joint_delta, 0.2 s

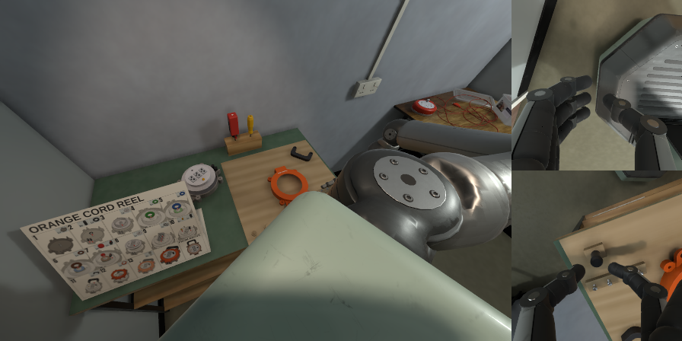R joints 91 128 -119 106 -62 -4 16, 116 -616 874, 4 6 -100, 64 76 7, 28, tips 0 -24 145, 23 102 129, 0 22 147, -23 103 129. L joints 19 25 -128 49 -1 -18 -146, 121 283 436, 1 -1 -100, 1 -100 1, 13, tips 0 17 145, 23 -15 147, 0 -15 147, -23 -15 147. Torso joints 817. Base. Head -46 52. Camera 103 -56 1537, 43 -44 -79, -72 -70 0

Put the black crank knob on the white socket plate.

R500499500500500499501501t500500500i500500500m500500500r500499500 L500500500500500500500501t500500500i500499500m500499500r500499500 B500500500
